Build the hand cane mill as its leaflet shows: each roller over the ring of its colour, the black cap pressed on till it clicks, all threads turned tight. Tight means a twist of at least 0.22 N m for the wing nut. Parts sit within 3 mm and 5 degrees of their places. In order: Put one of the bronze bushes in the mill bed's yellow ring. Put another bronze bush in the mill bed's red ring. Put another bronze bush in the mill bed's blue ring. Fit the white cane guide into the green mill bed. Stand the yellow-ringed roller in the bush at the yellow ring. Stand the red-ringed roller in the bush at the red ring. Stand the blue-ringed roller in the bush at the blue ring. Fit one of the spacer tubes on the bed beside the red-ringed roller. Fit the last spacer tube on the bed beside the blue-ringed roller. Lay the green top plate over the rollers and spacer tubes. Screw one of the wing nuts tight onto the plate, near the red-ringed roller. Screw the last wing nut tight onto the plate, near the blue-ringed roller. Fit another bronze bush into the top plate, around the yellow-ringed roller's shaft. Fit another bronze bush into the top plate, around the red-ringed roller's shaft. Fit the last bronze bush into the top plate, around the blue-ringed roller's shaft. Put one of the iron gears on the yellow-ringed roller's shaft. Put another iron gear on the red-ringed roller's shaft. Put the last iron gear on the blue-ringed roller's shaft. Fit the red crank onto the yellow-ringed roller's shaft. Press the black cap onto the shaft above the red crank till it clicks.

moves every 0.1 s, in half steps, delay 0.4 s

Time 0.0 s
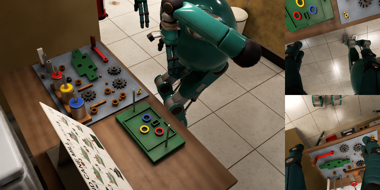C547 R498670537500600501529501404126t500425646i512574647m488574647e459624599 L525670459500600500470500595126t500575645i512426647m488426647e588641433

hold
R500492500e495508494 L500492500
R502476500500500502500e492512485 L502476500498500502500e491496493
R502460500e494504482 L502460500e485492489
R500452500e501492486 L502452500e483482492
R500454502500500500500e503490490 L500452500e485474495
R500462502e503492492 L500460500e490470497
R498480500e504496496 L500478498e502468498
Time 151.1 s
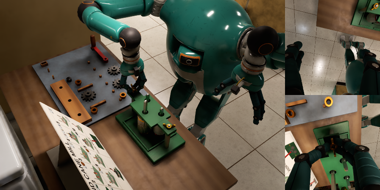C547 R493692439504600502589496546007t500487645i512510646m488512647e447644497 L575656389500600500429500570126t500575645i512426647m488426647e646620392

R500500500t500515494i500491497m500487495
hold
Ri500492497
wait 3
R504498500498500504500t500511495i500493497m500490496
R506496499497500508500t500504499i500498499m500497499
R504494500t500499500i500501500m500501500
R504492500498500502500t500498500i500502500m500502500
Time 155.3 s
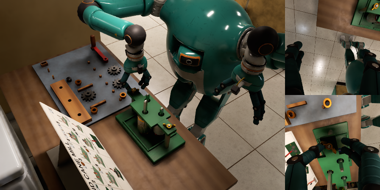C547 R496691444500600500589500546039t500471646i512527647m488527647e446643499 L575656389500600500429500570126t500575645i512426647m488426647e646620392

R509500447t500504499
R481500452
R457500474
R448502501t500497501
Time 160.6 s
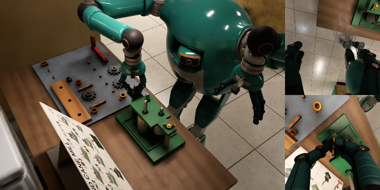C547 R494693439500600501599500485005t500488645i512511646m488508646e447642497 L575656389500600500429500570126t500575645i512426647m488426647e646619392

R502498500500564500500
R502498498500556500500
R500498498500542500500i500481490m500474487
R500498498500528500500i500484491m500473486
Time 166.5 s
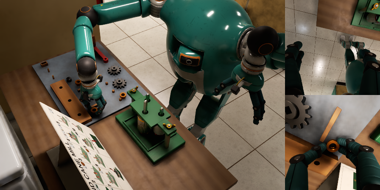C547 R452724440500600501594500465023t500478645i512517646m488520647e441659513 L575656389500600500429500570126t500575645i512426647m488426647e646620392

R500498500t500510496i500492497m500491497
R500478500i500493498
R502454500t500509497
R511432493500504502500e499460494
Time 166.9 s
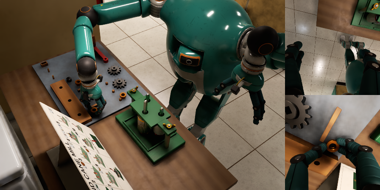C547 R452724440500600501594500465020t500480645i512516646m488519646e441659513 L575656389500600500429500570126t500575645i512426647m488426647e646620392

R523416486500508500500
R544408474500510500500
R567408463500512500500
R580412456500512500500
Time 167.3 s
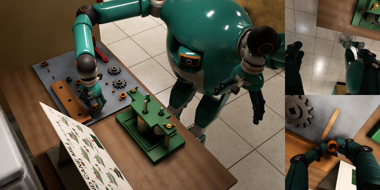C547 R452718440500600501593500464020t500480645i512516646m488519646e441654512 L575656389500600500429500570126t500575645i512426647m488426647e646620392

R584414454500512500500
R586418455500512498500e538452434
R588422457500512498500
R594428457500512500500
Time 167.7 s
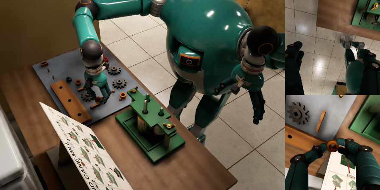C547 R463698433499600500590501457020t500480645i512516646m488519646e444645503 L575656389500600500429500570126t500575645i512426647m488426647e646620392

R597436460500512500500e558448436
R591456465500512500500e555446450
R579478470500510500500e548462461
R562498478500506498500e537488466
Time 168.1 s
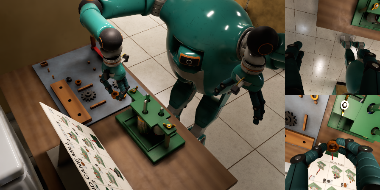C547 R482680423500600500586500449020t500480645i512516646m488519646e454635488 L575656389500600500429500570126t500575645i512426647m488426647e646620392

R543506486498504498500
R521508492
hold
R500500500500500500500
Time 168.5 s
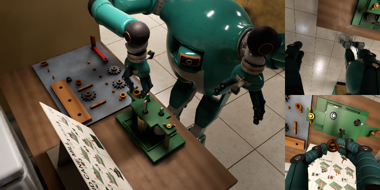C547 R501672416499600501581501442020t500480645i512516646m488519646e465627478 L575656389500600500429500570126t500575645i512426647m488426647e646619392

hold
hold
R500504500502500500500
R500506500
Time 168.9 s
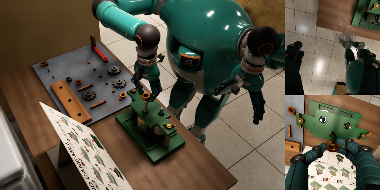C547 R505673414500600500580500441020t500480645i512516646m488519646e466627477 L575656389500600500429500570126t500575645i512426647m488426647e646620392

R500510500502500500500
R500510500
R500512500
R500512500
R500510500
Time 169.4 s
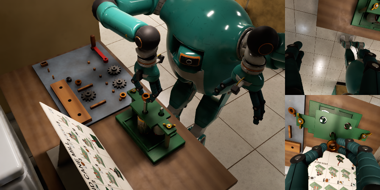C547 R505675414500600501580501440020t500480645i512516646m488519646e466628476 L575656389500600500429500570126t500575645i512426647m488426647e646620392

R500510500
R500510500
R500510500
R500510500
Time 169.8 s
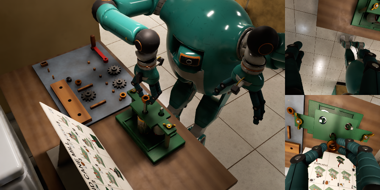C547 R505677414500600501580501440020t500480645i512516646m488519646e466629476 L575656389500600500429500570126t500575645i512426647m488426647e646620392

R500512500
R500512500
R500510500
R500510500
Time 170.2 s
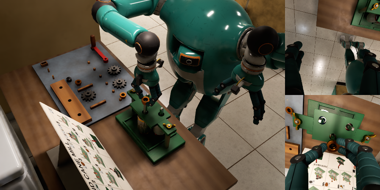C547 R505679414500600501580501441020t500480645i512516646m488519646e466631476 L575656389500600500429500570126t500575645i512426647m488426647e646620392

R500510500
R500510500
R500510500
R500512500
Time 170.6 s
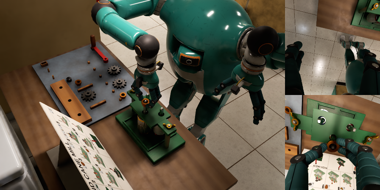C547 R505682414500600501580501441020t500480645i512516646m488519646e465632476 L575656389500600500429500570126t500575645i512426647m488426647e646620392

R500512500
R500510500
R500510500
R500510500
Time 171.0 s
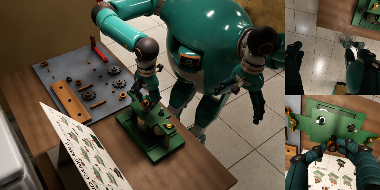C547 R505684414500600501580501441020t500480645i512516646m488519646e465633476 L575656389500600500429500570126t500575645i512426647m488426647e646620392

R500510500
R500510500
R500512500
R500512500
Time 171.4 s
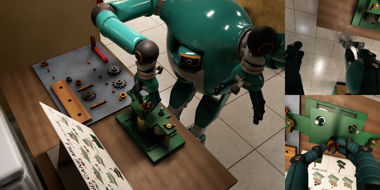C547 R505687414500600501580501441020t500480645i512516646m488519646e465635476 L575656389500600500429500570126t500575645i512426647m488426647e646620392

R500510500
R500510500
R500510500
R500510500
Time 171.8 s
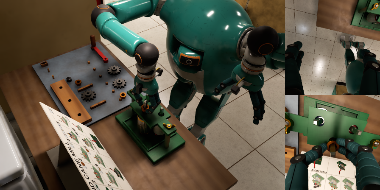C547 R505689414500600501580501441020t500480645i512516646m488519646e464636476 L575656389500600500429500570126t500575645i512426647m488426647e646620392

R500510500
R500510500
R500510500
hold
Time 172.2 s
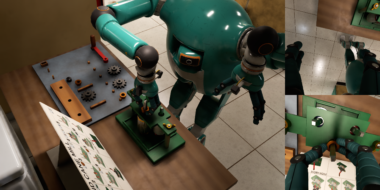C547 R505692414500600501580501441020t500480645i512516646m488519646e464638476 L575656389500600500429500570126t500575645i512426647m488426647e646620392

hold
R500502500t500508498m500494499
R500500500t500503499i500498499m500498499
Rt500499500i500501500m500501500
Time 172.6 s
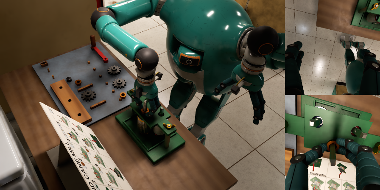C547 R505693414500600501580501441020t500480645i512516646m488518646e464639476 L575656389500600500429500570126t500575645i512426647m488426647e646620392

R500496500t500498500i500503500m500502500
R500476500t500497500i500504500m500503500
R500452500t500496500i500504500m500504500e506470499
R500426500t500495500i500508500m500506500e510452501
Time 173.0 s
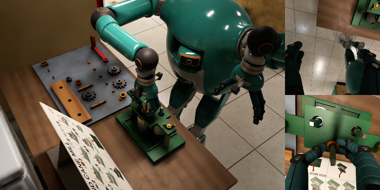C547 R505693414500600501580501441021t500479645i512517646m488519646e464639476 L575656389500600500429500570126t500575645i512426647m488426647e646620392

R496408504500498500500t500496500
R468406525500488500500
R434426547500478500500i500503500m500502500
R410464567500474500500t500499500e439480578
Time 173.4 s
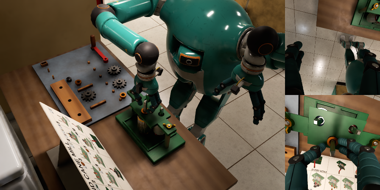C547 R505686414500600501580501441028t500476645i512520646m488522646e465636476 L575656389500600500429500570126t500575645i512426647m488426647e646620392

R402504582500474500500e431488597
R402532586500474500500e432506605
R408548585500472500500
R412560585500472502500
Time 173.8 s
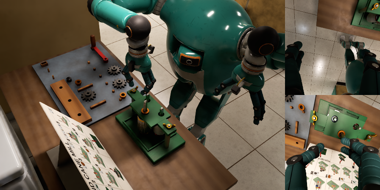C547 R493668423500600501588500452037t500472645i512527646m488527646e458625487 L575656389500600500429500570126t500575645i512426647m488426647e646620392

R416564583500474502500
R415566581502474500500
R415568581502472500500e480526600
R413570579500472502500
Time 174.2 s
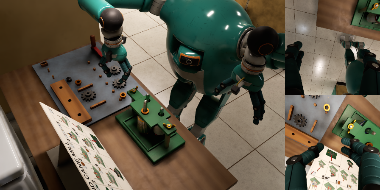C547 R472678442500600500596500472038t500472645i512527646m488527646e444630510 L575656389500600500429500570126t500575645i512426647m488426647e646620392

R413568577500474502500
R413568573500474500500
R413566571500474500500
R420558564500476500500
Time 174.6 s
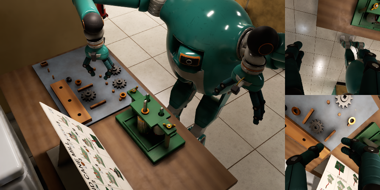C547 R456691458500600501599500489038t500472645i512527646m488527646e439636528 L575656389500600500429500570126t500575645i512426647m488426647e646620392

R431548553500480502500
R448536539500484502500
R463526528500488500500
R479514514
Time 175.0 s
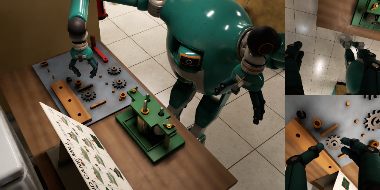C547 R437706474500600500600500509038t500472645i512527646m488527646e439641547 L575656389500600500429500570126t500575645i512426647m488426647e646620392

hold
hold
hold
hold
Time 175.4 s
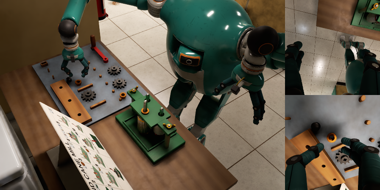C547 R427713482500600500598500520038t500472645i512527646m488527646e441643555 L575656389500600500429500570126t500575645i512426647m488426647e646620392

R500514498
R500528498
R500540500502500500500
R500542500
R500536498
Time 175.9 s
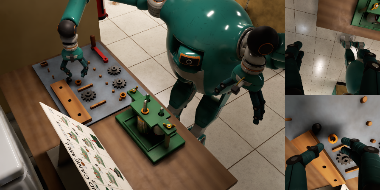C547 R427713482500600500598500520038t500472645i512527646m488527646e441643555 L575656389500600500429500570126t500575645i512426647m488426647e646620392

R500526500
R500514500
hold
hold
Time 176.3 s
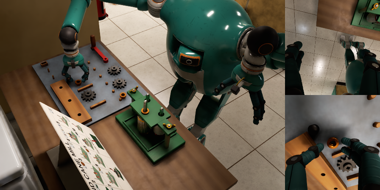C547 R427723482500600501598499520038t500472645i512527646m488527646e440647553 L575656389500600500429500570126t500575645i512426647m488426647e646620392

hold
Rt500505500i500496500m500495500
hold
Rt500505500i500496500
Rt500505500i500496500m500495500
Rt500505500i500496500m500495500
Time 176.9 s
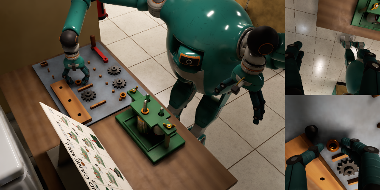C547 R427724482500600501598500520038t500472645i512527646m488527646e440648553 L575656389500600500429500570126t500575645i512426647m488426647e646620392

Rt500505500i500496500m500495500
Rt500502500i500496500m500495500
Rt500499500i500496500m500501500
Rt500504499i500498500m500497499
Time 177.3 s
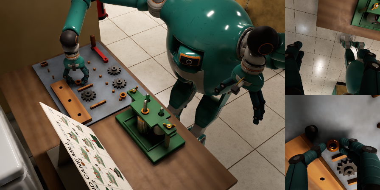C547 R427724482500600501598500520027t500478645i512523646m488522646e440648553 L575656389500600500429500570126t500575645i512426647m488426647e646620392

Rt500510496i500495498m500493497
Rt500513495i500494497m500491497
Rt500511496i500493497
R500488500
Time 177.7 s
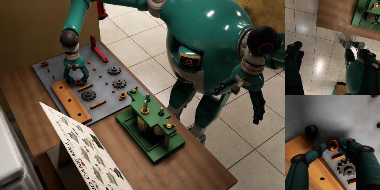C547 R427724482500600501598500520023t500479646i512519647m488519647e440648553 L575656389500600500429500570126t500575645i512426647m488426647e646620392

R500466500
R508444495
R519426484
R537420468
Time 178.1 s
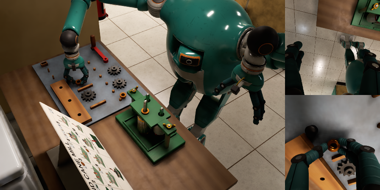C547 R427724482500600501598500520020t500482645i512519646m488518646e440648553 L575656389500600500429500570126t500575645i512426647m488426647e646620392

R559422450e494478462
R576430438e493480446
R586436433e493482432
R590440433
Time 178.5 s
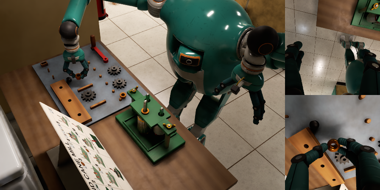C547 R431709479500600501598500520020t500482645i512519646m488518646e440643552 L575656389500600500429500570126t500575645i512426647m488426647e646619392

R592446435
R594448432
R596452432498500498500
R596456432e519478406
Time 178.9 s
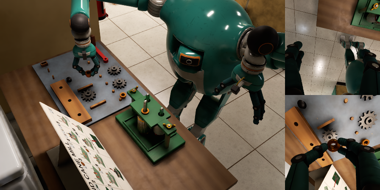C547 R449694464500600501598500520020t500482645i512519646m488518646e439639538 L575656389500600500429500570126t500575645i512426647m488426647e646620392

R598458432e528472401
R598460430
R597464428
R599468428
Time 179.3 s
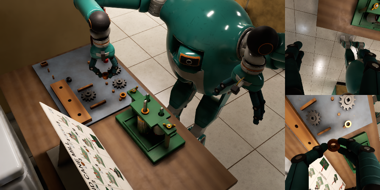C547 R467685451500600500598500520020t500482645i512519646m488518646e440637523 L575656389500600500429500570126t500575645i512426647m488426647e646620392

R599472428
R599480428e570480411
R597490426t500510497i500492498m500491497e576484416
R590502433t500511496i500491497m500490497e575492426
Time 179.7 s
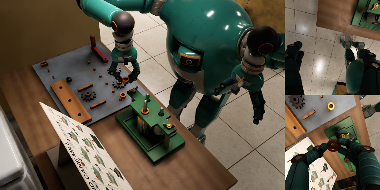C547 R489676436500600500598500520020t500482645i512519646m488518646e448631500 L575656389500600500429500570126t500575645i512426647m488426647e646619392

R575518442t500513496i500490497m500489497e565502441
R552530459t500514495i500489497m500488496
R528536477
R509528491
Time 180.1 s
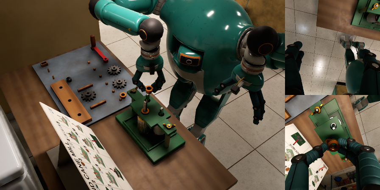C547 R512673418499600501598501519019t500482645i512519646m488518646e467627476 L575656389500600500429500570126t500575645i512426647m488426647e646619392

R502514498i500489496
hold
hold
R500500500t500509496i500493497m500492497
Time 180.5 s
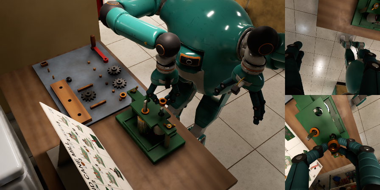C547 R520680412499600500598501519019t500482645i512519646m488518646e474630470 L575656389500600500429500570126t500575645i512426647m488426647e646620392

R498502498502500500500t500509497i500493498
R498506498
R498510500
R500512500
R500510500
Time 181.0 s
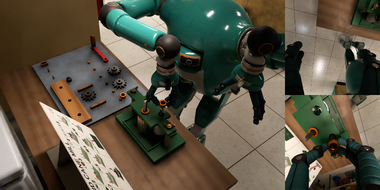C547 R520680412499600500598501520019t500482645i512519646m488518646e474630470 L575656389500600500429500570126t500575645i512426647m488426647e646620392

R500510500
R500512500
R500512500
R500510500
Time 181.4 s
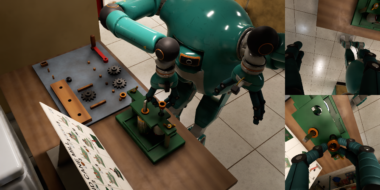C547 R520683412499600501598500520020t500481645i512519646m488518646e474632469 L575656389500600500429500570126t500575645i512426647m488426647e646620392

R500510500
R500512500
R500512500
R500510500
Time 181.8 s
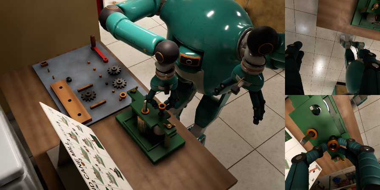C547 R520685412500600501598500520020t500481645i512519646m488518646e473633469 L575656389500600500429500570126t500575645i512426647m488426647e646620392

R500510500
R500510500
R500512500
R500512500
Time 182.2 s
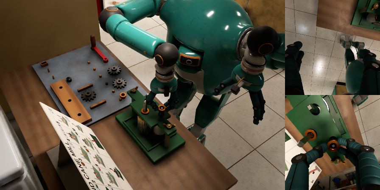C547 R520687412499600501598500520020t500481645i512519646m488518646e473635469 L575656389500600500429500570126t500575645i512426647m488426647e646620392

R500510500
R500510500
R500512500
R500512500
